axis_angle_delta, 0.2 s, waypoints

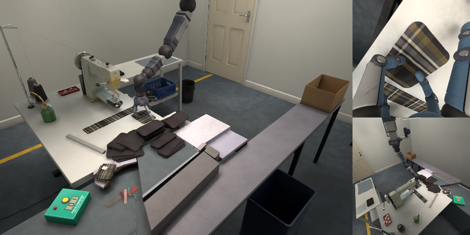R 308 -348 774, 0 0 -100, 58 -82 0, 37, tips 0 -29 146, 114 0 130, 0 25 146, -111 0 132. Base. Camera 1681 -295 1621, -83 11 -54, 13 99 -1

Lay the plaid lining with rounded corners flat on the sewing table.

position: 0.0 0.0 1.4; rotation: 0.70 0.72 -0.03 0.1; gripper: 1.8; thumb: 0.0 1.0 -0.3; index: -0.4 0.0 0.3; middle: 0.0 -1.4 -0.6; ring: 0.0 0.0 0.0
base: 0.0 0.0 0.0
